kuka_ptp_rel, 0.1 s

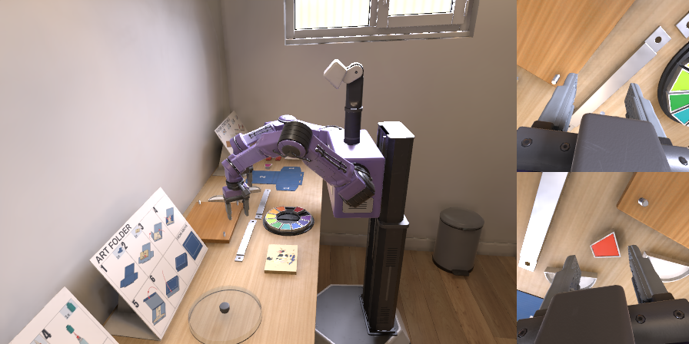R joints 98 41 85 98 -49 -109 -32, 512 -150 84, 0 1 -100, 83 56 0, 60. L joints 140 15 34 100 -20 -67 -5, 500 120 92, 0 -1 -100, -91 -41 0, 60. Torso joints 646. Base. Camera 281 1330 816, 10 -91 -41, -100 -8 -6

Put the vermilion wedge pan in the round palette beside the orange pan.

R: PTP_REL {A1 -0.30, A2 -0.03, A3 -0.13, A4 -0.24, A5 -0.44, A6 0.33, A7 -1.18}
